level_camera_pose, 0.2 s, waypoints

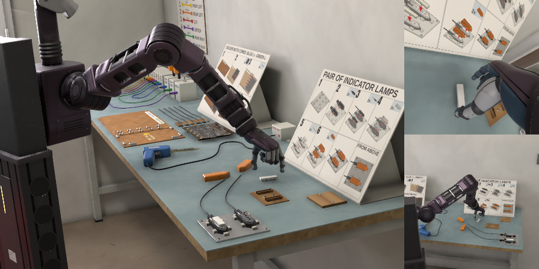R 142 575 1700, 0 100 3, 91 1 -43, 45, tips 13 0 104, 13 78 105, 5 36 62, -8 34 55, -18 33 50. Base. Camera 615, -2 26 96, 100 7 0
R536644675500600503591501457045t500500500i500500500m500500500r500500500l500500500 B500500500

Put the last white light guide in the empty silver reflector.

R536643675500600500577500436045t500499500i500501500
